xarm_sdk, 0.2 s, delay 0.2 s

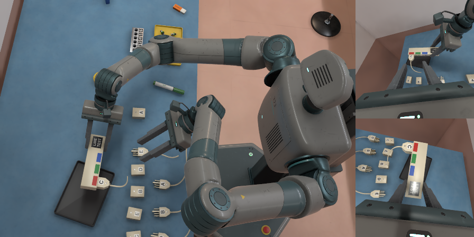R 709 -40 149, 20 49 -85, 97 -21 11, 51. L 561 40 292, 73 17 -66, 3 -98 -22, 54. Camera 669 511 1549, -16 -41 -90, -98 12 13
right.set_servo_cartesian([709.5, -39.8, 149.2, 172.4, -31.0, 82.0])
right.set_gripper_position(341)
left.set_servo_cartesian([561.0, 40.1, 291.6, -162.0, -45.9, -11.2])
left.set_gripper_position(357)

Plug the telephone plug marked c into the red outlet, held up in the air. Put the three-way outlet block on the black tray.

right.set_servo_cartesian([741.9, 20.8, 71.4, 178.5, -24.9, 67.5])
right.set_gripper_position(279)
left.set_servo_cartesian([554.5, 51.7, 298.3, -161.9, -45.6, -11.0])
